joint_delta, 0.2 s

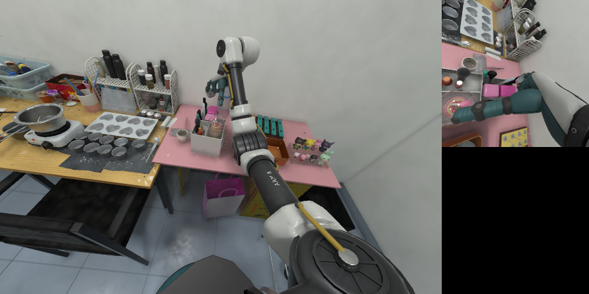R joints 75 30 74 27 -106 -24, 633 -463 221, -6 -16 -99, 97 22 -10, 96, tips 95 -23 82, 20 42 63, 3 136 116, -12 104 122, -21 37 55. Torso joints 172. Base. Head -38 36. Camera 166 -59 543, 49 -49 -72, -60 -79 13

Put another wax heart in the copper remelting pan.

R501499495498502498499t500501501i500500500m500505496r499495501l500500500 B487506469
